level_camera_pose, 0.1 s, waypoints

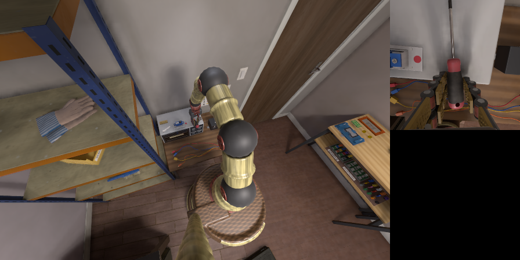R 7 966 608, 1 100 0, 90 -1 43, 30. Base. Camera 1002, 0 88 48, 100 0 0
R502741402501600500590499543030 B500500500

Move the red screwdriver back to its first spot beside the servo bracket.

R500728403501600500585499553022
